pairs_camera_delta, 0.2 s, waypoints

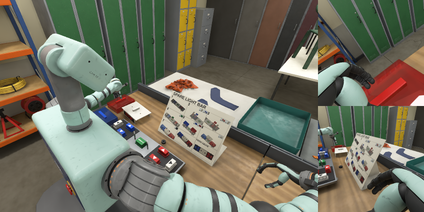R 404 276 629, -70 56 45, 6 -57 82, 49, tips 12 8 105, 18 70 106, 3 70 105. L -328 -77 1338, 21 68 71, 71 39 -59, 45, tips 12 -10 104, 18 -69 105, 3 -68 106. Base. Camera 806, -1 -82 -57

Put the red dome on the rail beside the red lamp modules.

R: position x=+0 y=+0 z=+0 grip=+1 thumb thumb_x=+0 thumb_y=+0 thumb_z=+0 index index_x=+0 index_y=+0 index_z=+0 middle middle_x=+0 middle_y=+0 middle_z=+0 | L: position x=-8 y=-3 z=+10 rotation rx=+0.3 ry=-1.9 rz=-0.9 grip=-1 thumb thumb_x=+0 thumb_y=+0 thumb_z=+0 index index_x=+0 index_y=+0 index_z=+0 | base forward=+0 left=+0 turn_left=+0.0
